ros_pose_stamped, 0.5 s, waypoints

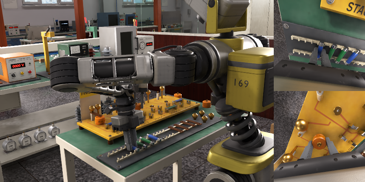R 515 -25 55, 0 0 -100, -72 -70 0, 43. L 263 222 20, -17 0 -98, 0 -100 0, 13. Base. Camera -460 820 483, 73 -63 -27, -66 -75 -3
right_pose: {position: {x: 0.5155, y: -0.0254, z: 0.0550}, orientation: {x: 0.921, y: -0.390, z: -0.001, w: 0.000}}
right_gripper: {position: 0.0432}
left_pose: {position: {x: 0.2629, y: 0.2216, z: 0.0199}, orientation: {x: -0.996, y: 0.000, z: 0.087, w: 0.000}}
left_gripper: {position: 0.0126}
base: {forward: 0.0000, left: 0.0000, turn_left: 0.000}

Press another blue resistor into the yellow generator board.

right_gripper: {position: 0.0582}
left_pose: {position: {x: 0.2632, y: 0.2216, z: 0.0198}, orientation: {x: -0.996, y: 0.000, z: 0.088, w: 0.000}}
left_gripper: {position: 0.0004}
base: {forward: 0.0001, left: 0.0000, turn_left: 0.000}
